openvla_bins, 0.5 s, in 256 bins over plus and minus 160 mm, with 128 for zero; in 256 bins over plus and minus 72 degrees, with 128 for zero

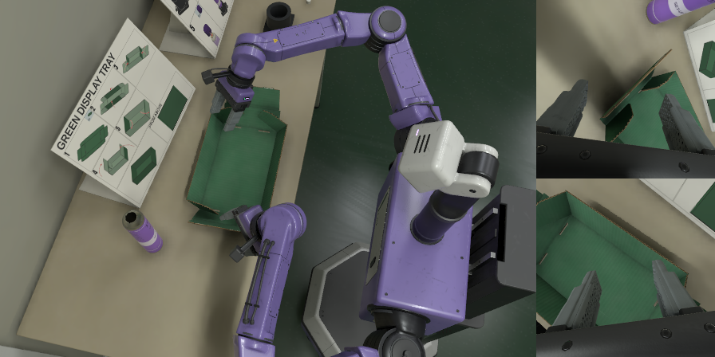R -121 -162 1255, -38 66 65, -56 -72 40, 60. L -77 130 1122, -52 19 83, -45 -89 -8, 84. Base. Camera 1225, -3 -42 -91

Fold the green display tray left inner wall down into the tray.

86 198 139 130 102 76 164 156 148 146 155 113 81 254 128 128 128
